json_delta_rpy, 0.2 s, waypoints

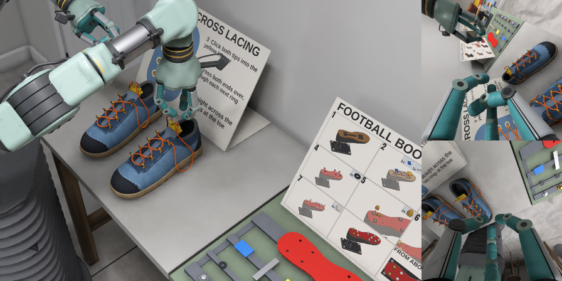R 584 -50 280, 0 5 -100, -44 -90 -4, 15, tips 0 -16 147, 13 8 147, -13 7 147. L 455 159 307, 62 -65 -44, -77 -41 -48, 21, tips 0 -29 102, 12 -7 147, -12 -7 147. Base. Camera 533 -887 1000, 10 71 -70, 99 -14 0

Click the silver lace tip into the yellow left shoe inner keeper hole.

{"right": {"position": {"x": 0.6, "y": -11.7, "z": 7.7}, "rotation": {"roll": -0.2, "pitch": 0.2, "yaw": 0.0}, "index": {"index_x": -0.1, "index_y": 0.0, "index_z": 0.0}, "middle": {"middle_x": 0.1, "middle_y": 0.0, "middle_z": 0.0}}, "left": {"position": {"x": -3.0, "y": -0.8, "z": 7.2}, "rotation": {"roll": 0.0, "pitch": 0.0, "yaw": -0.1}, "thumb": {"thumb_x": 0.0, "thumb_y": 0.1, "thumb_z": 0.1}, "index": {"index_x": 0.6, "index_y": 0.4, "index_z": -0.1}, "middle": {"middle_x": 0.2, "middle_y": -0.1, "middle_z": 0.0}}, "base": {"forward": 0.0, "left": -0.1, "turn_left": 0.0}}
